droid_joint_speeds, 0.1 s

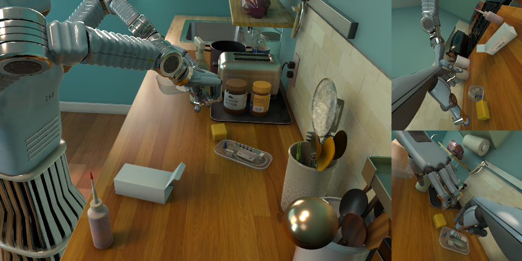R joints 129 43 -112 89 137 -23 -11, 571 129 167, 0 0 -100, 49 87 0, 7, tips 17 66 127, 17 110 127, 6 70 81, -9 63 71, -21 61 63. L joints 54 115 -42 137 69 -20 13, 494 219 175, 48 21 -85, -64 74 -18, 102, tips 16 -30 127, 25 -148 128, 6 -148 128, -11 -149 122, -28 -152 106. Torso joints 345. Camera 762 -684 612, -21 82 -54, 96 27 3

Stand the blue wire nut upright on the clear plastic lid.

done
